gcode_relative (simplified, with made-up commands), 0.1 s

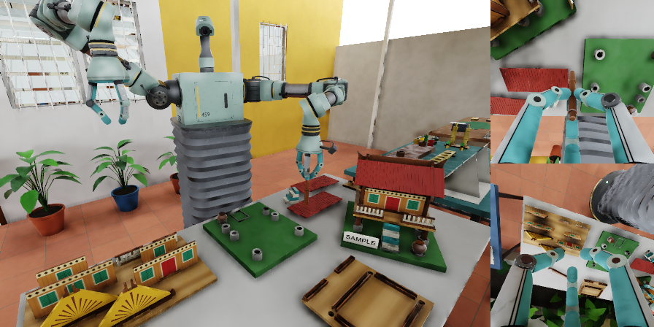R 375 -363 440, 0 0 -100, 0 100 0, 29, tips 0 -23 147, 20 11 147, -20 11 147. L 478 208 203, 0 1 -100, 67 -74 -1, 6, tips 0 12 146, 10 -5 146, -9 -6 146. Base. Camera 1104 -328 530, -86 40 -33, 43 90 -2

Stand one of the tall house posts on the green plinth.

T1 G91 G1 X0.0 Y0.0 Z0.0 A0.0 B0.0 C0.0 S29.5
T2 G91 G1 X9.6 Y-23.0 Z0.5 A0.0 B0.0 C0.0 S0.0
